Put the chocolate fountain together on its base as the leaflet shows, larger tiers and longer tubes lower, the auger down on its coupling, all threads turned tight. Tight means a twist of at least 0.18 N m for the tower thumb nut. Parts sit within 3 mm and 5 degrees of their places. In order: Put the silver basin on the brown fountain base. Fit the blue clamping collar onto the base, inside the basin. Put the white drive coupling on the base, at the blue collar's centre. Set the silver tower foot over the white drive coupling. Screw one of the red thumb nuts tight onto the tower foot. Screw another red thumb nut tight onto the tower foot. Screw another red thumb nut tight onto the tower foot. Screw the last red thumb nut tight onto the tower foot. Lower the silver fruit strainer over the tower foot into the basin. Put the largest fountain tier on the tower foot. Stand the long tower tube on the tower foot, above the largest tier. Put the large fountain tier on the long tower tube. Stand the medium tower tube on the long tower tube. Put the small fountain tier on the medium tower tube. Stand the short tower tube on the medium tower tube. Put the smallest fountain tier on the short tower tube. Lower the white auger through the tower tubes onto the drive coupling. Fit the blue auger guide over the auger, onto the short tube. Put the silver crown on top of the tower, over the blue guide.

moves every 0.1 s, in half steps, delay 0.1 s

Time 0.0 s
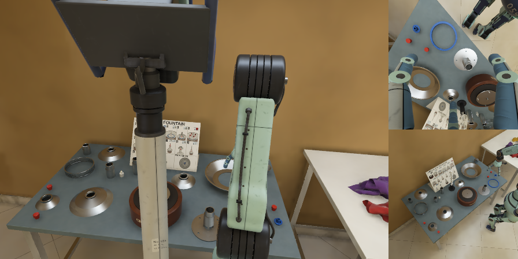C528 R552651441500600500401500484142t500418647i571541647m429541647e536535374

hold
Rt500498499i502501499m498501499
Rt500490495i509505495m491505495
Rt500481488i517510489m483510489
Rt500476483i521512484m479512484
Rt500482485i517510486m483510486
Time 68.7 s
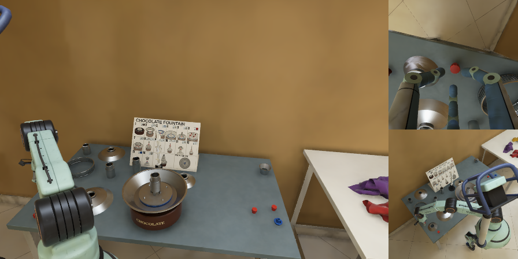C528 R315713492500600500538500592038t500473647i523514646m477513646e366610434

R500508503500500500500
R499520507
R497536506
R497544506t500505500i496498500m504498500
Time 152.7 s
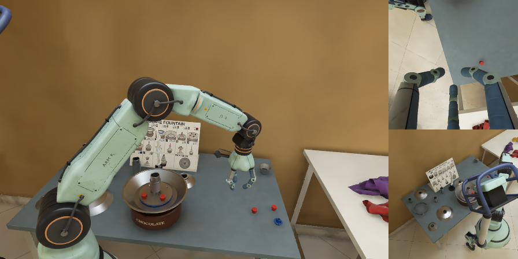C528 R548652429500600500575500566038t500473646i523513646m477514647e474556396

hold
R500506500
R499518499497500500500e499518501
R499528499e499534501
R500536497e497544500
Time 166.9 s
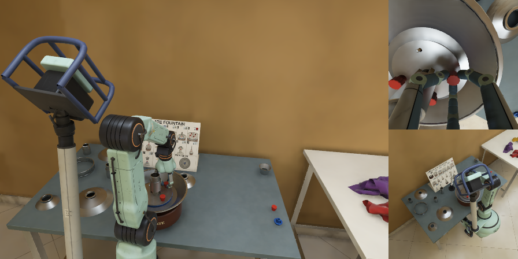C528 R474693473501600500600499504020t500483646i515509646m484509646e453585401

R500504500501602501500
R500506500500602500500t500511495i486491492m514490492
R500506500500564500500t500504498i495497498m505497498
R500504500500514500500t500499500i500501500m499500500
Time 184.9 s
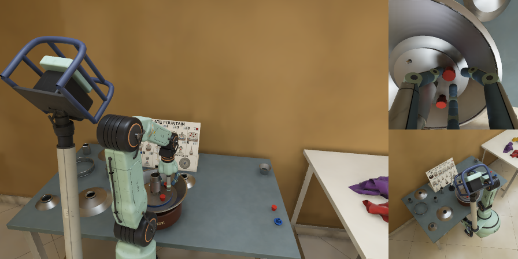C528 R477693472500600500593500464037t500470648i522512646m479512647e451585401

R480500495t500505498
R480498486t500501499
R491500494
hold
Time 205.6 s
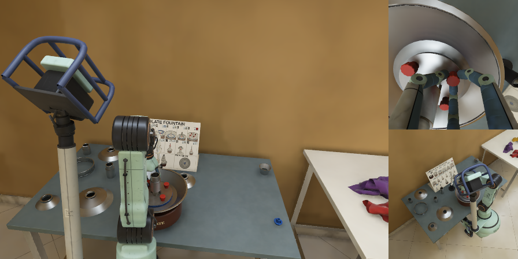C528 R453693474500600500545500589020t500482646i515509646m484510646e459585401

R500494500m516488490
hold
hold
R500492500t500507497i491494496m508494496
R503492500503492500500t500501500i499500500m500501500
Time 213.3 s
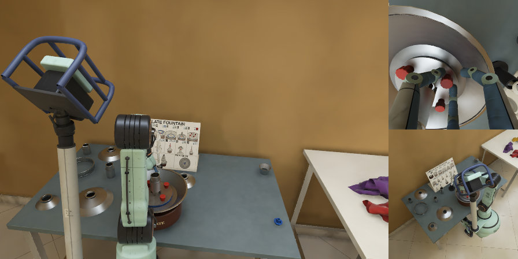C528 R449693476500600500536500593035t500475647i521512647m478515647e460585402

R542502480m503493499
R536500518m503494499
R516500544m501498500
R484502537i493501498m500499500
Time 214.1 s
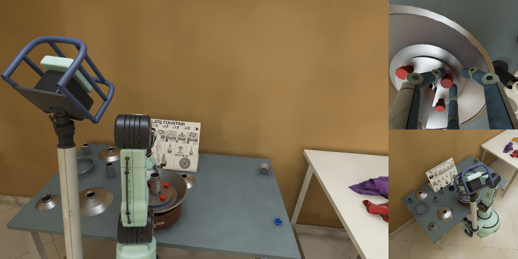C528 R449693476500600500536500593035t500475647i521512646m478515647e460585402

R542502480m503493499
R536500518m503494499
R518500545i496501500m501498500
R484502537i493501499
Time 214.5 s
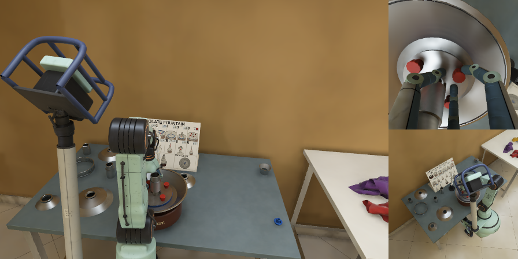C528 R455693473500600501536499593036t500475647i527511647m479513647e459585398

R456500516i498500500m499500500
R462500485t500506498
R485500458
R519500460t500501500
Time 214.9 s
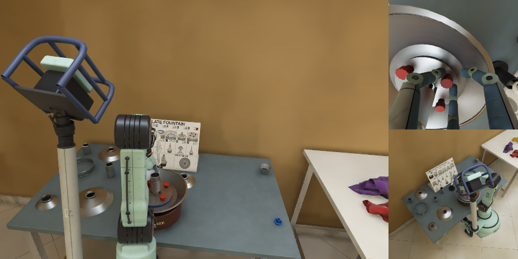C528 R450693476500600500536500593035t500475647i521513647m478515647e460585402

R542502480m503493499
R537502519t500499500m503494499
R515502545m501498499
R482502538i493501499m500499500
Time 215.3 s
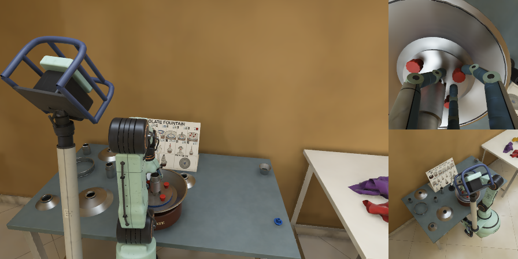C528 R455693473500600501536499593036t500476647i527511648m479513647e458585398

R456498513i498500499
R460500484t500507498
R485500458
R519500460t500501500
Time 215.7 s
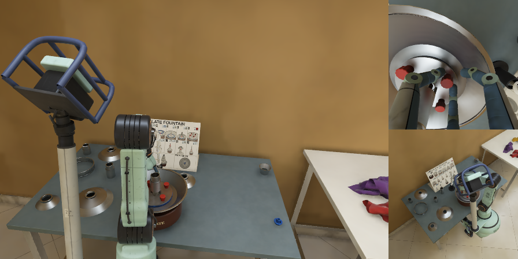C528 R449693476500600500536500593035t500475647i521512646m478515647e460585402

R541502481m503493498
R537500519m502495498
R516500544m501498499
R482502538i493501499
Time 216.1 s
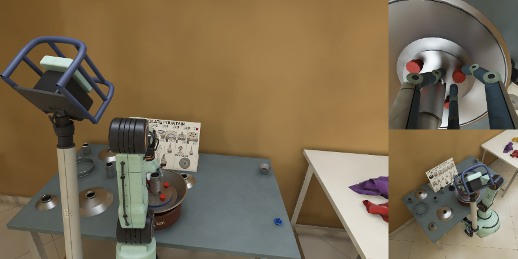C528 R455693473500600501536499593036t500476646i527511647m479513646e458585398

R455500515i498500500m500500501
R460502486
R487502459t500503499
R521500459
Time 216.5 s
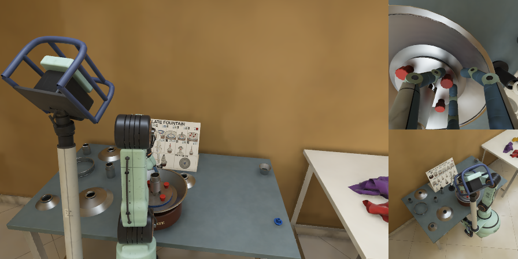C528 R449693476500600500536500593035t500475647i521513646m478515647e460585402

R542502480m502493498
R534502519m502494498
R516500544m500498499
R484502537i493501499m499499500
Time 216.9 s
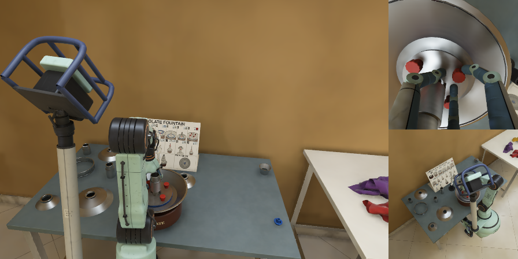C528 R455693473500600501536499593036t500476646i527511648m479513646e458585399

R456500516t500501500i498500500
R459500485t500506499
R485500458t500504499
R521500459t500501500
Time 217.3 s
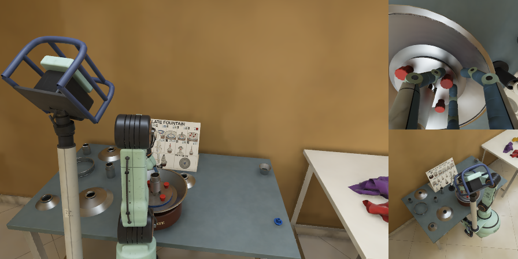C528 R449693476500600500536500593035t500475647i521513647m478515647e460585402

R542502480m503493499
R536500521t500499500m502494499
R518500545i496501499m501498500
R484502537i493501498m500499500
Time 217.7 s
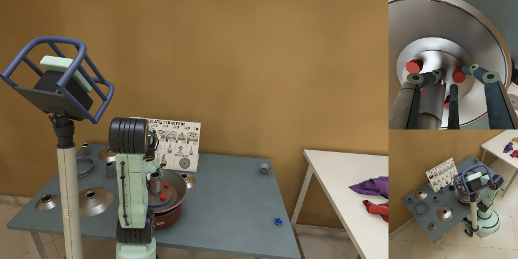C528 R455693475500600501536500593035t500476647i524512648m479513646e458585401

R458500518i498500499
R473500496t500506499
R507500479t500504499
R514500480
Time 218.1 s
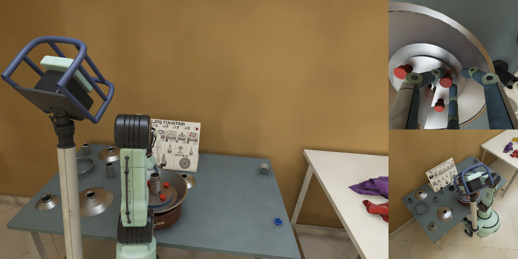C528 R451693477500600500536500593034t500474647i521513646m479512647e460585403

hold
R500500500t500499500
hold
R499500501
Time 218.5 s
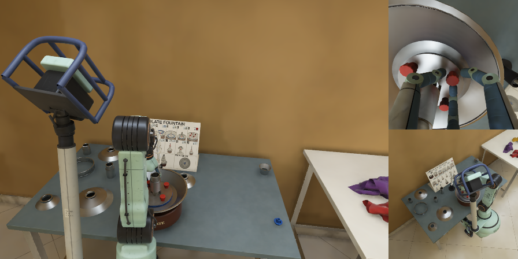C528 R452693475500600500536500593033t500475646i521513646m479512647e459585400

R489500514500498500500
R480498520
R483498492497498500500
R494500460
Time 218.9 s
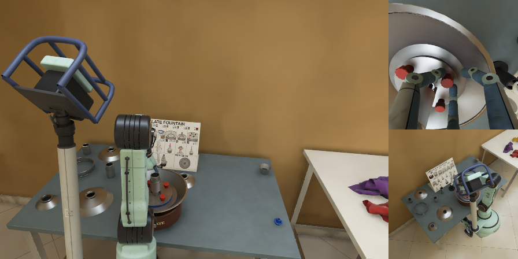C528 R450693477500600500535500594034t500475647i521513646m478513647e460585403

R521500462
R542500482m503493499
R537500519m503494499
R518502545m501498500
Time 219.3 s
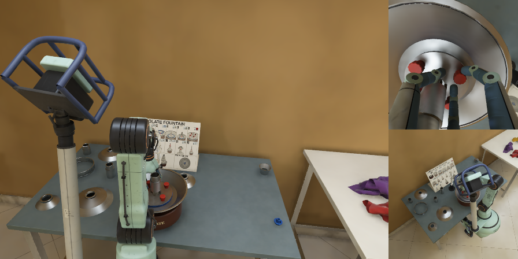C528 R454693472500600500535501594038t500475647i528511647m479514647e459585397

R484502537i493501499
R456500513t500501500
R460500484503500500500t500506499i499499500
R485502458
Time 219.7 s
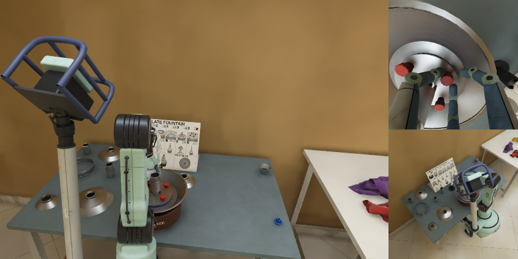C528 R450693477500600499535501594034t500474647i521513646m479512647e459585404

R521500462
R542500482m503493498
R536500518m502495498
R516500544m500498499
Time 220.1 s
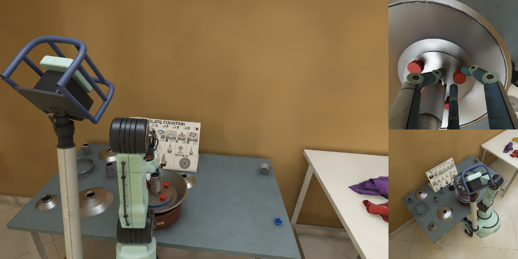C528 R455693472499600500535500594037t500476647i528510648m479513647e459585397

R484502537t500499500m499499500
R455500515
R459500485t500506499
R488502458t500504499
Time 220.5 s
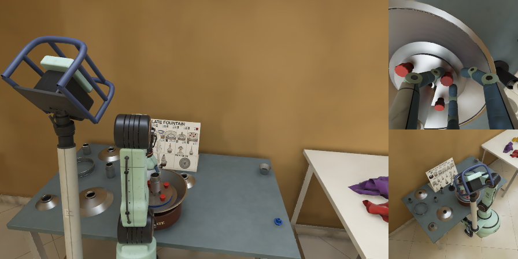C528 R450693477500600499535501594034t500474647i521512647m479512646e459585404

R521500459t500501500
R542500482m503493499
R536500521m502496499
R515500545
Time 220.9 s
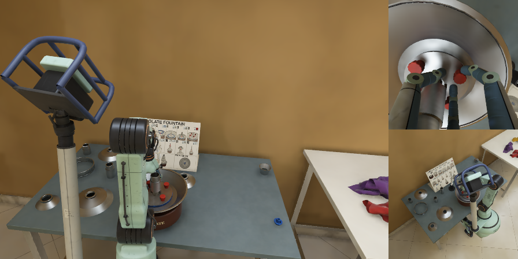C528 R455693472499600500535500594037t500476647i529509648m478513647e459585397

R482502538i493501499
R458500515i497501499
R460500484t500506498i499501500
R485500458i500501500
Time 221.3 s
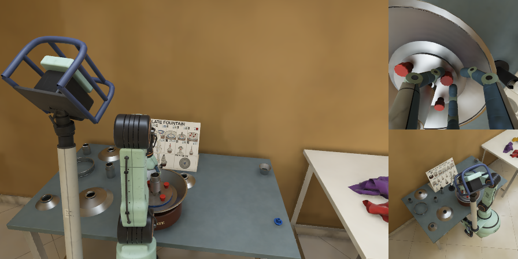C528 R450693477500600499535501594034t500474647i521512646m479512646e459585404

R521500462m501498500
R544502481t500499500m502493499
R536500518t500499500m502494499
R513500544m500498500
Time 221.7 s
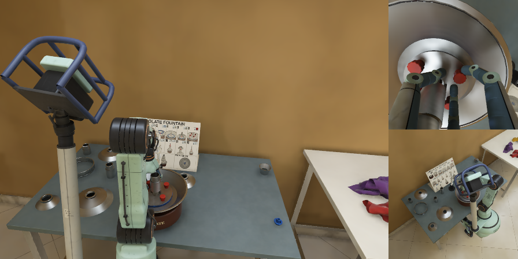C528 R455693472499600500535500594038t500475646i529509648m479514647e459585397

R482502538i492501499
R459500516t500501500i497500499
R474500495t500506499i499500500
R505500477t500505499
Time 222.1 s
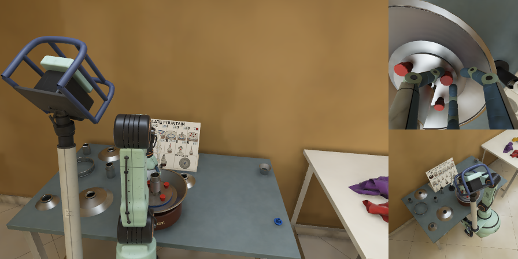C528 R451693477500600499535501594034t500473647i521512646m479512647e459585404

R512498481t500501500
hold
R500500500
hold
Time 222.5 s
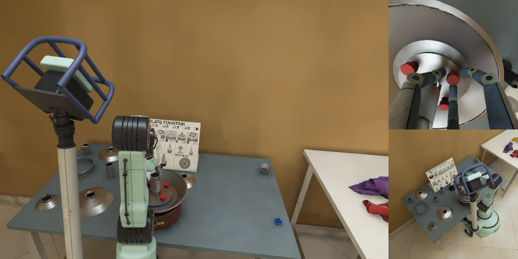C528 R452693475500600500535500594033t500476647i521512647m479512647e459585401

R499500501
R489502514
R481502523
R483502495
R494500460
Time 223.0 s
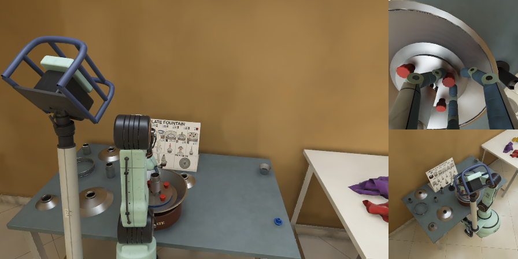C528 R450693477500600500535500594033t500476647i521512647m479512647e460585403

R522500460
R544500481m501491499
R537500519m502494499
R515500545m501499500
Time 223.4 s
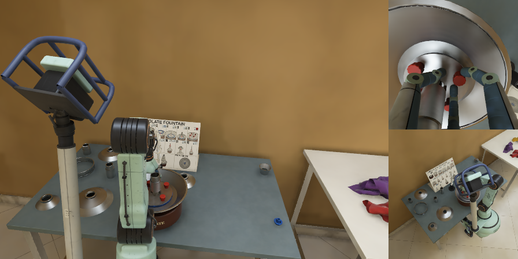C528 R454693471499600500535500594037t500476647i526511648m478513647e459585397

R482502538i491502498
R459500516501500499500i497500499
R474500495t500506498
R507500479500494500500t500505498i499499500m502499499
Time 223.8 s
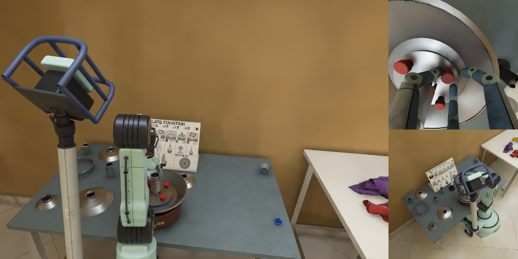C528 R452693477500600499535500594035t500472648i521512646m479512647e459585404

R514500480500458500500t500502499i500499500m501500499
R504502493500428500500t500506500i495497500m506497500
R500500500500446500500t500504500i497499499m503498499
R500500500500482500500t500509496i487493494m513492494
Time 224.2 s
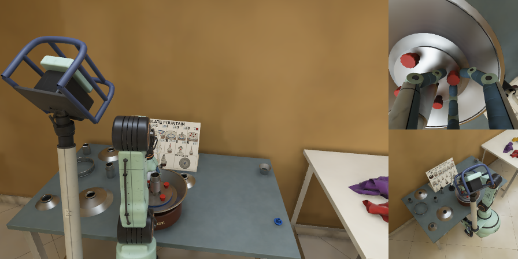C528 R453694474500600500507500600029t500478646i520511646m480512646e459585401

R500500500500512500500t500499500i496498500m504497500
R500500500500526500500t500503499i497498499m503498499
R500500500500532500500t500513495i486492493m515491492
R500500500500532500500t500523488i474487482m526484481
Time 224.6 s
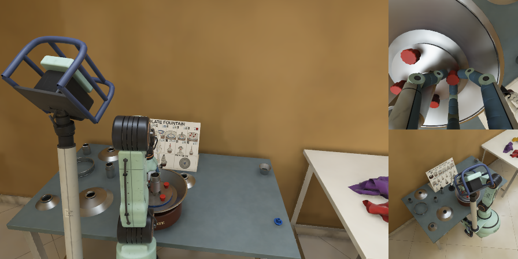C528 R453694475500600500508500600023t500479646i517508646m484510647e459585401

R500500500500532500500t500519491i477489486m522484485
R500500500500538500500i477491486m520483485
R500498500500560500500t500520489i474490483m521481483
R500498500500576500500t500516492i479491488m518485488
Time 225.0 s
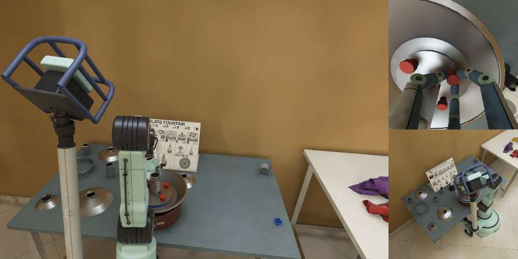C528 R453694474500600500533500594020t500482645i517506645m487512645e459585401

R500500500500552500500t500506498i492497497m506494497
R499498501500514500500t500499500i500501500m498500500
R499498501500464500500t500497500i501503500m496500500
R499500501500424500500t500500499i499502500m499498500
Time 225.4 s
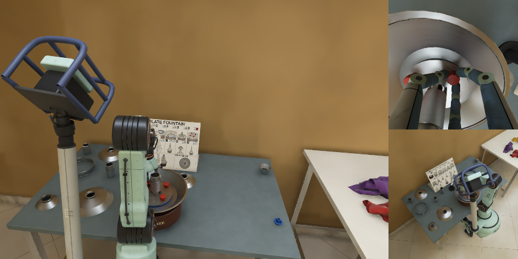C528 R453694474500600499563500578022t500481646i518505645m487514646e459585401

R500500500500406500500t500499500i500501500m499499500
R500500500500410500500
R500500500500444500500
R500500500500482500500
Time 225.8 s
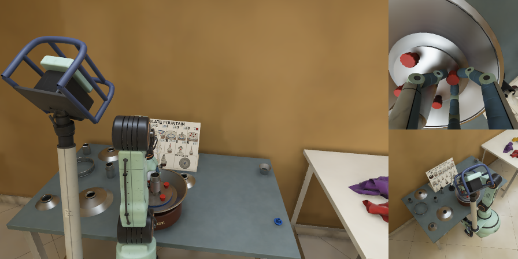C528 R453694475500600500506500600025t500479646i518507645m484513646e459585401

hold
Rt500504501i496501501m501495501
hold
Rt500499500m498498500
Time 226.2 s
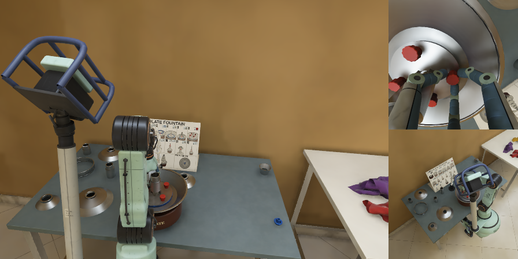C528 R453694475500600500498500600024t500479646i518508646m484512646e459585401

Rt500505497i494497497m507495496
Rt500516492i482490489m520489488
Rt500525486i472484479m530483479
R500500500500502500500t500525485i471483477m531483477
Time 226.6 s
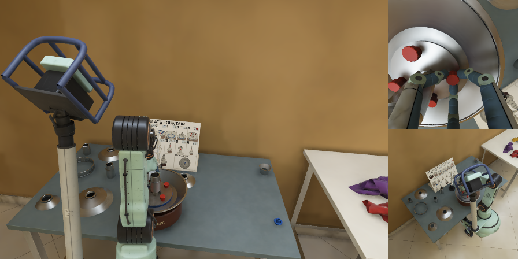C528 R453694475500600500498500600020t500482646i515508646m485510646e459585401

R500500500500514500500t500524486i471483478
R500498500500528500500
R500498500500536500500
R500498500500538500500m528482478
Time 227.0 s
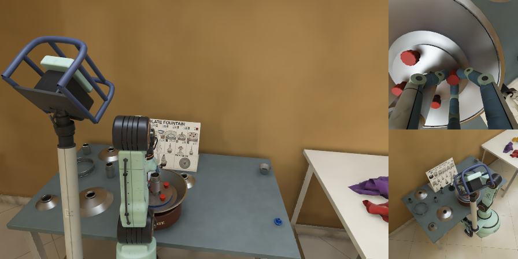C528 R453694474500600500515500599019t500482645i517506645m488511645e459585401

R499498501500538500500
R497498500500536500500i468487478m525480479
R497498500501536501500i467489478m523479480
R496498501501536501500
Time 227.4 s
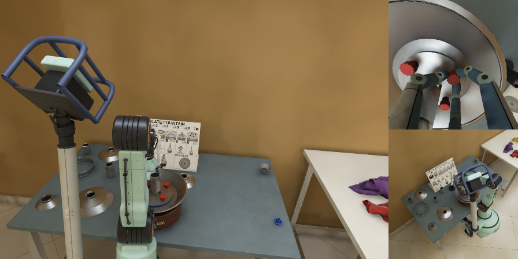C528 R453694474500600499538501592019t500483645i519503645m491513645e459585401

R496498501501528499500i466490478m521477480
R500500500500496500500
hold
Ri465491477m521476480
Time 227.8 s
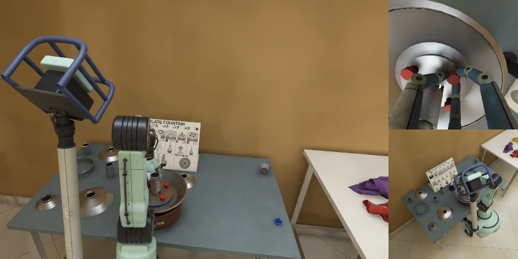C528 R453694474500600500546500589019t500483645i518504645m490513645e459585401

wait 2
R497500500t500519490i471490482m519481484
R496500501501494499500t500508497i488497495m507492496
R496500501501472499500t500499500i501500500m499500500
R496500501500450500500t500497500i502501500m498501500
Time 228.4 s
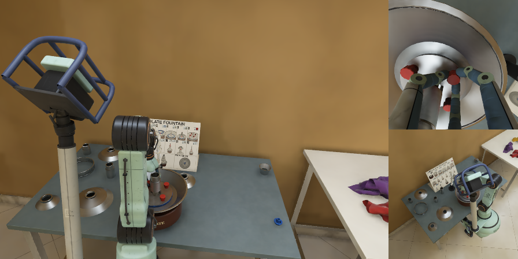C528 R453694474500600500544500590020t500482645i518504646m489513645e459585401

R499502501500438500500i503500500
R499502501500440500500i502500500m501501499
R500500500500464500500t500499500
R500500500500486500500
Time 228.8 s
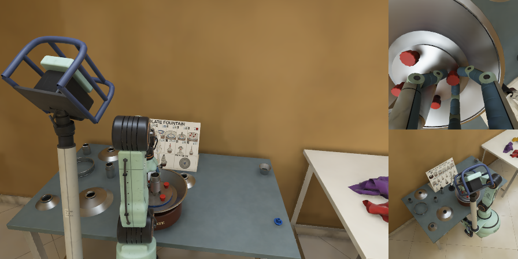C528 R453694475500600500504500600026t500479646i521506646m486514646e459585401

hold
Rt500504501i494503501m500494501
Rt500508501
Rt500501501i494502501m496497501
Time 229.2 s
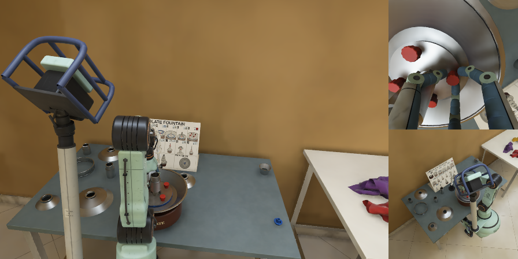C528 R453694475500600500498500600024t500480647i519508647m486512646e459585401

R500500500t500501499i498500499m500497499
Rt500511494i486493492m513490492
Rt500520490i477487485m525485485
R500500500500502500500t500520490i477488485
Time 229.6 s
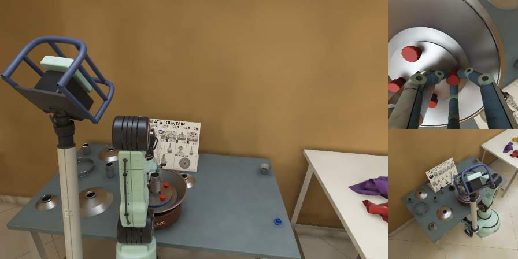C528 R453694474500600500498500600021t500481646i516508646m485511646e459585401

R500498500500514500500
R500498500500526500500
R500498500500530500500i477489486m522485485
R500498500500532500500
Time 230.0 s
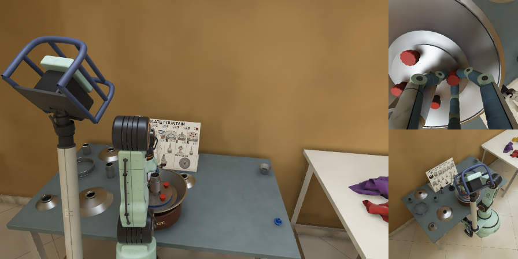C528 R453694474500600500511500599020t500482646i517506646m487512646e459585401

R499498501500530500500t500521489i473489483m523481483
R499498501500530500500t500523487i469489480m524479480
R499498501500532500500t500525485i466488477m526477478
R497498500500534500500i465489477m524476478
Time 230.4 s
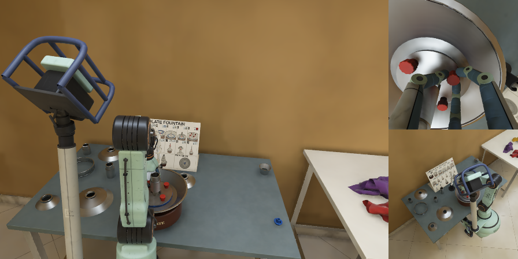C528 R453694474500600500533500595020t500482646i518504646m491514645e459585401

R497498500501532501500i464490477m522475479
R497498503501532501500i464491477m521473479
R497498503501532499500i463493477m520472479
R497498503501530499500
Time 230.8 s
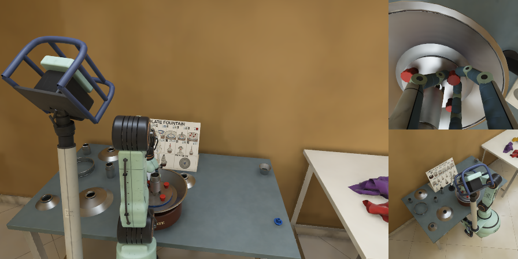C528 R453694474500600500554500584020t500483646i519502646m492515645e459585401

R497498503500520500500
Ri462495477m519470479
hold
Ri461496476m519469478
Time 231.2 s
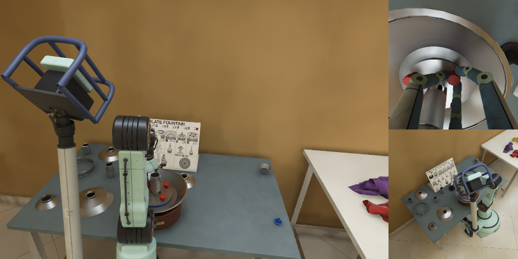C528 R453694474501600499562500578019t500483646i519502646m492515645e459585401

R500500500500500500500
Rt501524486i461497477m518468478
hold
Rt501524486i460498476m518467477
Rt501521488i464494478m520472479
R499498501t500509496i485496494m509488494
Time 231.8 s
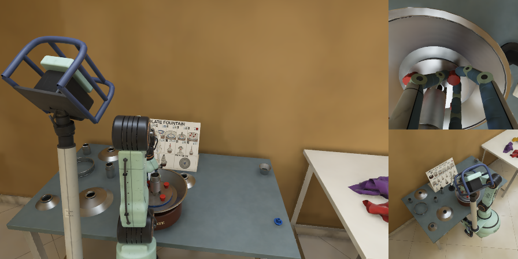C528 R453694474500600499562500579019t500483646i519502646m492514645e459585401

R497498503501504501500t500499500i501500500m499500500
R497498503t500497500i502502500m497501500
Rt500496500i504503500m496501500
Rt500495500i504506500m491501500
Rt500495500i502507500m490500500
